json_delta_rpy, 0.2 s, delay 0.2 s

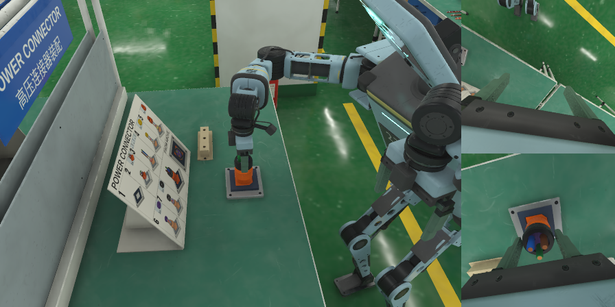R 525 -249 104, 0 0 -100, 31 95 1, 65. L 431 257 374, 0 0 -100, 0 100 0, 110. Base. Camera 866 545 898, -26 -70 -66, -92 38 -3

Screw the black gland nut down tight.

{"right": {"position": {"x": -0.2, "y": -0.4, "z": 0.0}, "rotation": {"roll": 0.0, "pitch": 0.0, "yaw": -23.4}, "grip": 0.47}}
